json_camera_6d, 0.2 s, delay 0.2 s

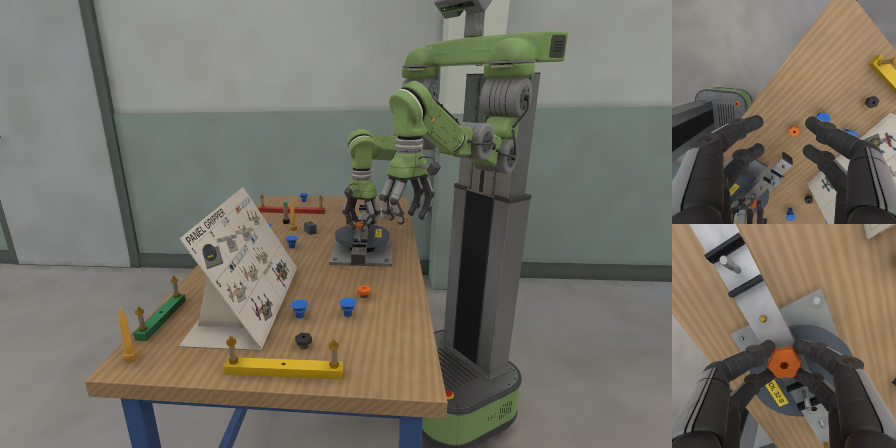R 81 1 1347, 2 95 32, -86 -15 49, 19, tips 19 -17 146, 18 18 147, -18 18 147, -18 -19 147. L 167 -23 997, 2 94 33, -85 19 -50, 46, tips 18 31 146, 18 -31 146, -18 -31 146, -18 31 146. Base. Camera 572, -2 -94 -33
{"right": {"position": [0.081, 0.001, 1.347], "rotation": [-0.515, 0.286, -0.808, -0.857, -0.152, 0.492], "gripper": 0.019, "thumb": [0.019, -0.017, 0.146], "index": [0.018, 0.018, 0.147], "middle": [-0.018, 0.018, 0.147], "ring": [-0.018, -0.019, 0.147]}, "left": {"position": [0.167, -0.023, 0.997], "rotation": [0.533, 0.272, -0.801, -0.846, 0.190, -0.498], "gripper": 0.046, "thumb": [0.018, 0.031, 0.146], "index": [0.018, -0.031, 0.146], "middle": [-0.018, -0.031, 0.146], "ring": [-0.018, 0.031, 0.146]}, "base": [0.000, 0.000, 0.000]}

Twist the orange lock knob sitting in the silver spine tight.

{"right": {"position": [0.081, 0.001, 1.347], "rotation": [-0.937, 0.129, -0.325, -0.349, -0.304, 0.886], "gripper": 0.001, "thumb": [0.018, 0.002, 0.138], "index": [0.018, -0.009, 0.134], "middle": [-0.018, -0.010, 0.134], "ring": [-0.018, 0.008, 0.134]}, "left": {"position": [0.167, -0.023, 0.997], "rotation": [0.533, 0.272, -0.801, -0.846, 0.191, -0.498], "gripper": 0.046, "thumb": [0.018, 0.031, 0.146], "index": [0.018, -0.031, 0.147], "middle": [-0.018, -0.031, 0.147], "ring": [-0.018, 0.031, 0.147]}, "base": [0.000, 0.000, 0.000]}
